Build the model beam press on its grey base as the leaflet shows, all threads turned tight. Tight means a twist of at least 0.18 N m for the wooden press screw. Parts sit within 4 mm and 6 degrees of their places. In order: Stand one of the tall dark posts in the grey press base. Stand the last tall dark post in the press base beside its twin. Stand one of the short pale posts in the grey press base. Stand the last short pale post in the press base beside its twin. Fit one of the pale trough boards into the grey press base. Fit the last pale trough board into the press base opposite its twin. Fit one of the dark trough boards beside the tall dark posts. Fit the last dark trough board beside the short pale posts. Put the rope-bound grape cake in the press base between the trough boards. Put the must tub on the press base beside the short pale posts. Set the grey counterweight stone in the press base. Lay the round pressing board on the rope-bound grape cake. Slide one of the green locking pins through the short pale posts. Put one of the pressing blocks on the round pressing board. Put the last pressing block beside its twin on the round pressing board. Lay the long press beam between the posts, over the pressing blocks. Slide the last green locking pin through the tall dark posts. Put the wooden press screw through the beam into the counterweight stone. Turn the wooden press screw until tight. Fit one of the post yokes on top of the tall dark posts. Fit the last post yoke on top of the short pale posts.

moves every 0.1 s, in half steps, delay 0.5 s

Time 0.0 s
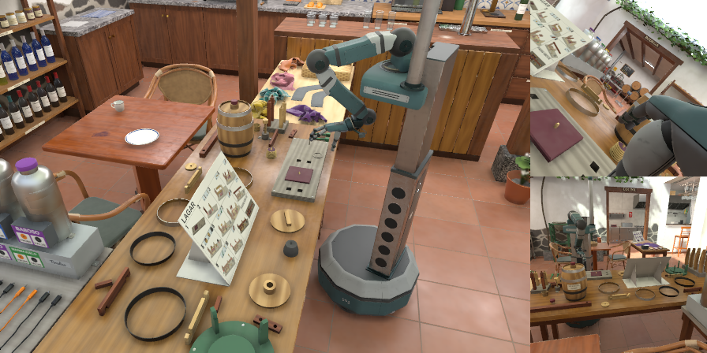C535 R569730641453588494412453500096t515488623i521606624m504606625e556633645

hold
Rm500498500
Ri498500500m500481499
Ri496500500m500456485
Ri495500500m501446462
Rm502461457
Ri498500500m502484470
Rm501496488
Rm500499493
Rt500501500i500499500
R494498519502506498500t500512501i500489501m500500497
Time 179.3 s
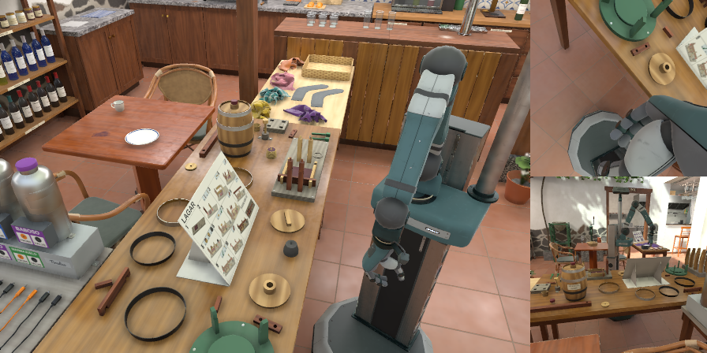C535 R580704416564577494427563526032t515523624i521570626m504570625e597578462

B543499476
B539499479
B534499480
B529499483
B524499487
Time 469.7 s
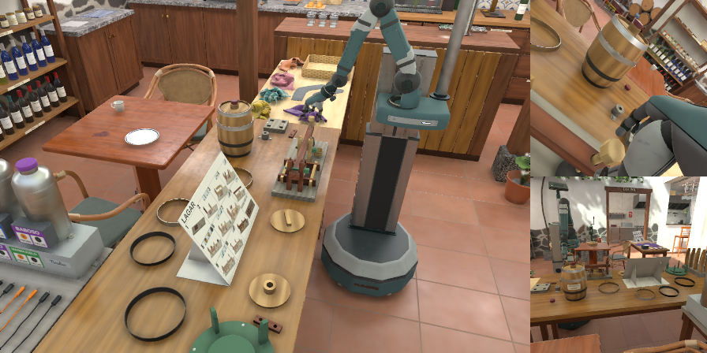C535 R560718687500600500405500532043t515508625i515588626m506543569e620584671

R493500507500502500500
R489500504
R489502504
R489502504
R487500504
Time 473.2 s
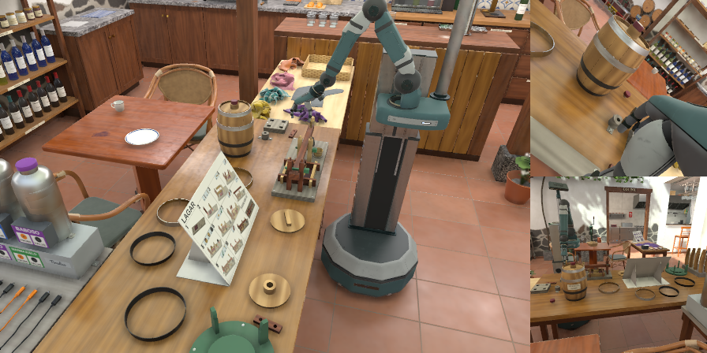C535 R546719690500600500405500531046t526505624i515590626m506543574e613588672

R501502514500502500500t487495499
R507502519500504500500t488492499
R515502519500504500500t490490499
R522502512500504500500t493488499
R528502505t497488499
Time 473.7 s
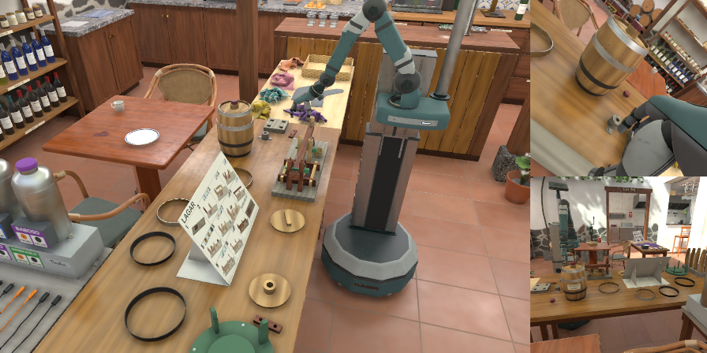C535 R546719690500600500405500531039t520512625i515590626m506543574e613588673

R529502497t500488499
R524500490
R517500483500498500500t504495500
R508500477500496500500t506499500
R500500476500494500500t507501501
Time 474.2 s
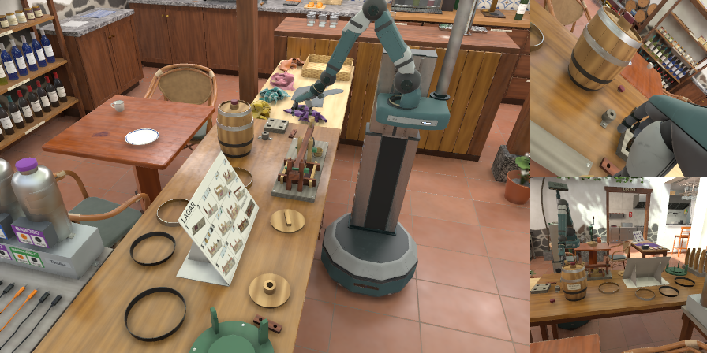C535 R549719695500600500406500535045t505507623i515590626m506543574e614587674

R490500478500494500500t508503501
R480500484500494500500t507505501
R473500491t505506501
R471500501t503508501
R472500511t500510500
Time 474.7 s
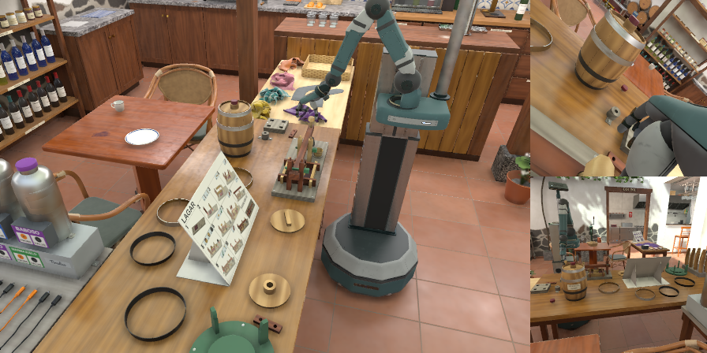C535 R553719690500600500405500532054t510498623i515590626m506543574e616586672

R478500520500502500500t496511500
R489500526500504500500t493511500
R499500526500506500500t489507501
R512502523500504500500t488501501
R522502514500504500500t489496500
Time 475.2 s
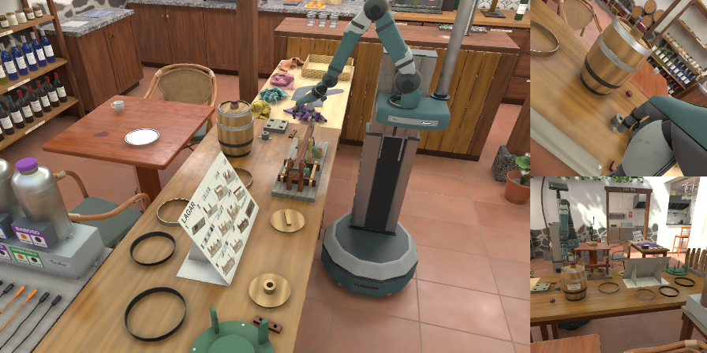C535 R548719688500600500405500530053t524498624i515590626m506543574e613587672

R528504505t491492500
R529504495t494488500
R527504487t499485500
R522502480500498500500t503484499
R512502476500496500500t507486499
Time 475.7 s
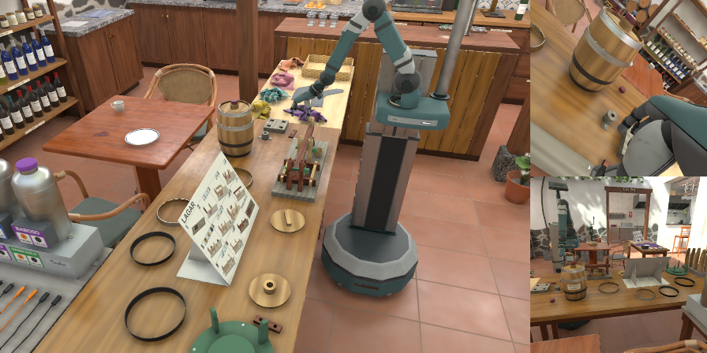C535 R548719695500600499406500535035t517516624i515590626m506543574e614588674

R501502474500494500500t510491500
R490500478500494500500t510498501
R480500486500496500500t508502501
R475500493t505505501
R478500496500498500500t502507500
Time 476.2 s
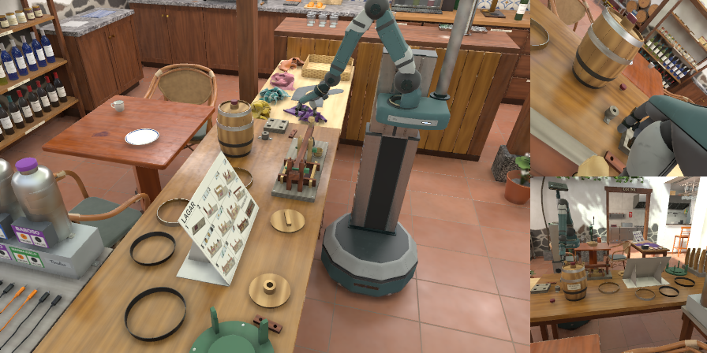C535 R553719691500600500406500533052t507500623i515590626m506543574e616586673

R488500500t499509500
Rt497509500
Rt495507500
Rt494506500
Rt493506501
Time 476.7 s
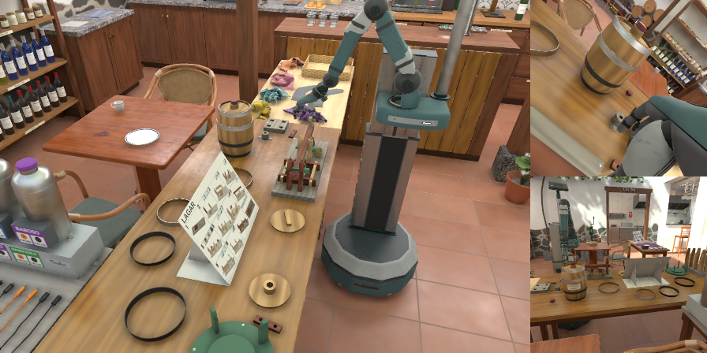C535 R549719687500600500404500529054t521497624i515590626m506543574e614587671

Rt492506501
Rt491506501
hold
Rt490505500
Rt489505500
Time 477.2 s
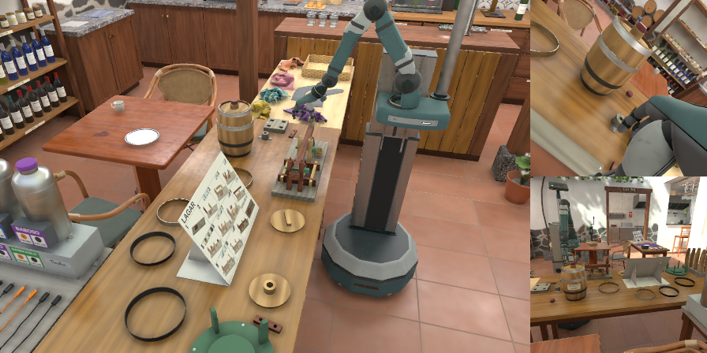C535 R549719687500600500404500530048t523503624i515590626m506543574e614587672

Rt488504499
Rt487504499
R493500503
R486500510500500500500t486503500
R485500516
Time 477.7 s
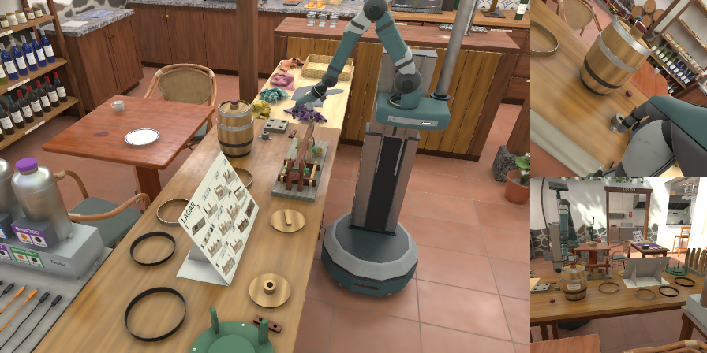C535 R549719687500600500405500530046t523505625i515590626m506543574e614587672

R490500521502502500500t482502499
R502502521500502500500t481498499
R513502517500504500500t488494498
R518502511500504500500t495492499
R523502506t498493499
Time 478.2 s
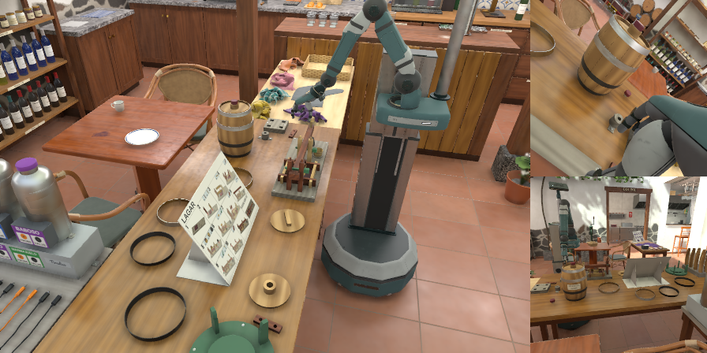C535 R546719690500600500405500532042t524510625i515590626m506543574e613588673

R524502500500502500500t500494500
R524500492500500500500t505495501
R519500483500498500500t507497501
R508500477500496500500
R498500475500494500500t507500501
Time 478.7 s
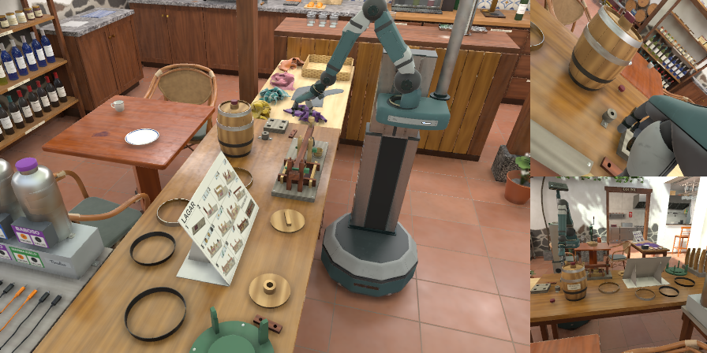C535 R549719694500600500406500535044t505507623i515590626m506543574e614588674

R488500477500494500500t509502501
R480500484500494500500t510505501
R473500491t510507501
R469500501t506510501
R472500511t501511501
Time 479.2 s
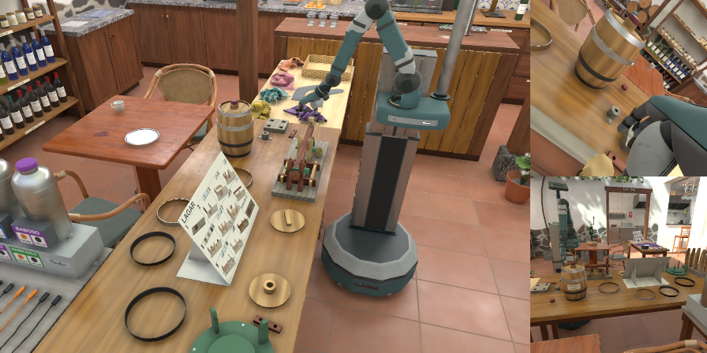C535 R553719690500600500405500532052t507499623i515590626m506543574e615586672

R478498518500502502500t497511501
R487498524500504502500t495510500
R494500521500504500500t494506500
R498502512t492501500
Rt491497500
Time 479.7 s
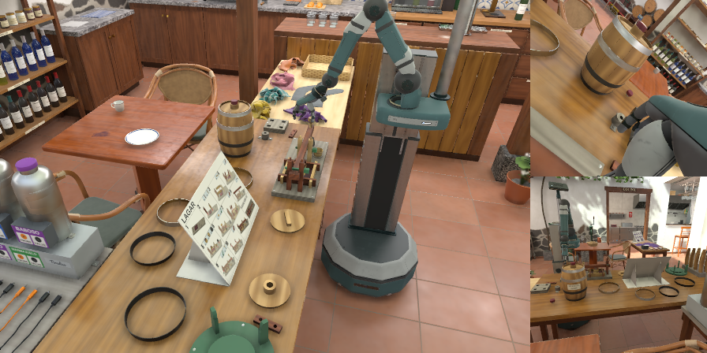C535 R548720688501600500405501530051t524500624i515590626m506543574e613588672

Rt490495500
Rt491493500
Rt492492500
Rt493490499
Rt495489499
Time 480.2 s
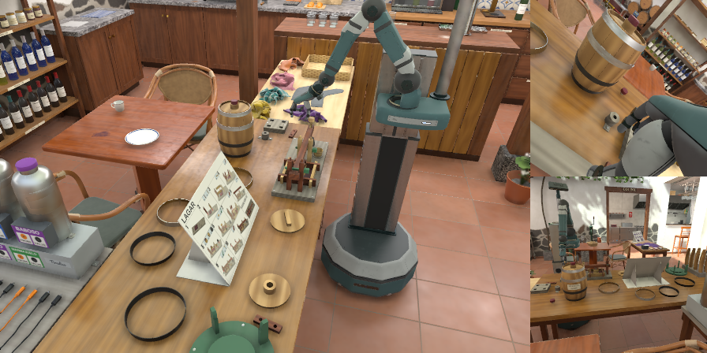C535 R546719692500600499406500533039t522513624i515590626m506543574e613588674

Rt496488499
Rt497487499
R506502499t497486499
R510502502500500500500t498485499
R511502504500502500500t498484498
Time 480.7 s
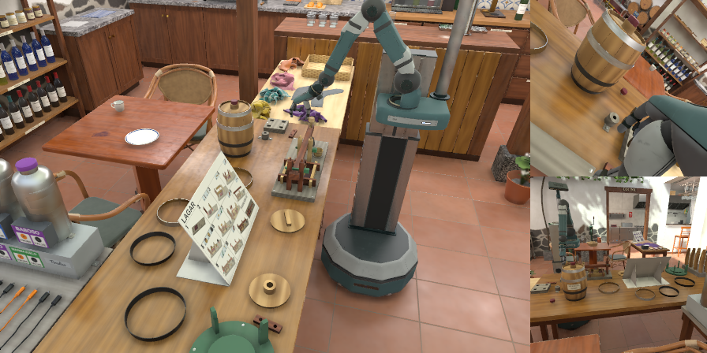C535 R545719692500600500406500533039t515512624i515590626m506543574e613588674

R515504505t499483498
R517504505500502500500
R518504503t504483498
R520504500t505484498
R523504498500502498500t505484498
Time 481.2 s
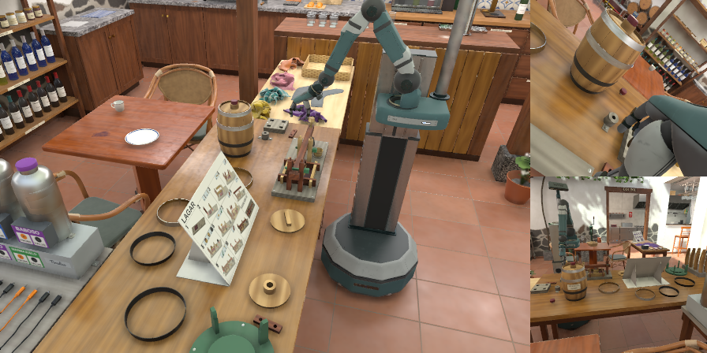C535 R546719693500600500406500534041t514510624i515590626m506543574e613588674

R525504498t503483498
R525504496t502482497
R524504492
R500498498500500500500t505478497
Rt509482498
